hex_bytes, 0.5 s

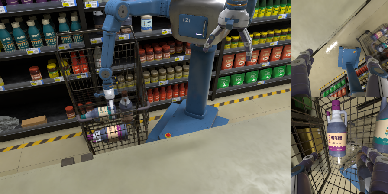R -213 823 995, 7 97 -25, -23 26 94, 109, tips 0 -64 146, 12 63 147, -12 63 147. L 274 342 729, 0 100 0, -87 0 49, 126, tips 0 75 145, 12 -74 147, -12 -74 147. Camera 1499, -2 59 81, 100 3 0

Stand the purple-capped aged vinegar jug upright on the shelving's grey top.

7F68159247FA81A85E20E800800800800800800800800800800800800800800800000800800800800800800800800800
